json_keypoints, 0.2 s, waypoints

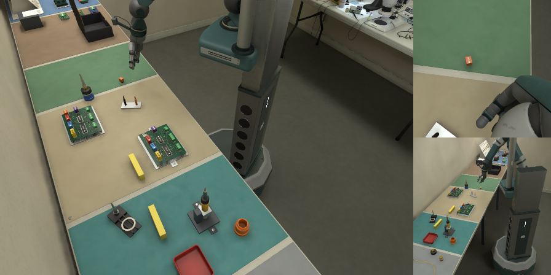R 361 367 171, -17 65 -74, 46 -61 -64, 16, tips 15 25 124, 15 68 125, 7 43 74. Base. Camera -426 1075 849, 33 -57 -75, -86 -51 1
{"arm": {"points": [381.8, 289.0, 260.2, 353.0, 377.8, 182.7, 369.2, 356.0, 159.8], "thumb": [15.0, 25.1, 123.8], "index": [14.8, 68.4, 124.9], "middle": [6.5, 42.9, 73.5]}, "base": [0.0, 0.0, 0.000]}

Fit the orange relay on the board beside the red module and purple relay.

{"arm": {"points": [417.2, 264.5, 248.7, 404.8, 355.8, 169.8, 413.6, 330.0, 146.6], "thumb": [15.4, 24.2, 124.0], "index": [15.5, 68.7, 125.1], "middle": [6.5, 43.0, 73.8]}}
